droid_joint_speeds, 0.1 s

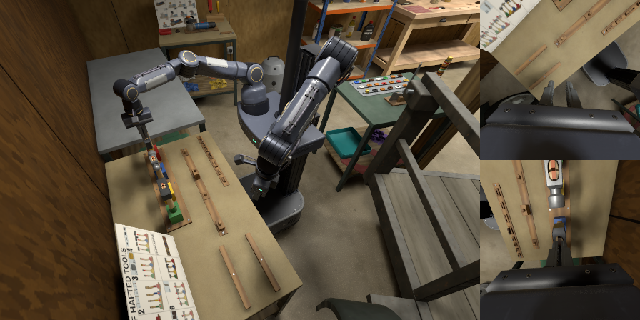R joints -3 71 46 34 -61 94 -64, 658 -81 1054, 0 0 -100, 100 1 0, 5. L joints 37 7 6 101 -9 60 -74, 375 428 1086, 12 -12 -99, -71 -71 0, 23. Torso joints 592. Base. Camera 622 800 1746, -30 -60 -74, -89 45 -1

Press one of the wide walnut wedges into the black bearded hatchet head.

[0.01, 0.03, -0.01, 0.01, 0.00, -0.04, 0.00, 1.00, 0.00, 0.01, 0.00, -0.01, 0.00, 0.00, 0.00, 0.79, 0.000, 0.000, 0.000, 0.00]
